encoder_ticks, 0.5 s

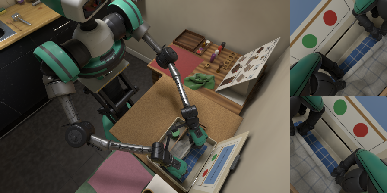R joints 53 27 -57 68 43 -54 20, 621 -142 67, -5 0 -100, 96 27 -5, 0, tips 11 49 122, 24 51 126, 5 62 124, -10 43 56, -22 42 51. L joints 57 9 -62 57 34 -55 29, 623 7 67, -5 1 -100, -96 28 5, 0, tips 17 -41 125, 25 -54 126, 8 -52 126, -10 -43 56, -22 -42 51. Torso joints 322. Base. Camera 631 -310 926, -39 38 -84, 77 64 -7
2651,2361,1398,2823,2542,1438,2271,0,11,49,122,24,51,126,5,62,124,-10,43,56,-22,42,51,2701,2151,1348,2691,2437,1418,2373,0,17,-41,125,25,-54,126,8,-52,126,-10,-43,56,-22,-42,51,322,0,0,2048

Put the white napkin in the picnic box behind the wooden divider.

2682,2270,1400,2625,2563,1539,2179,0,16,62,116,20,39,121,5,58,122,-10,43,56,-21,41,51,2749,2029,1363,2411,2474,1557,2263,0,18,-63,115,21,-43,122,5,-41,120,-10,-42,56,-21,-41,51,322,0,0,2048
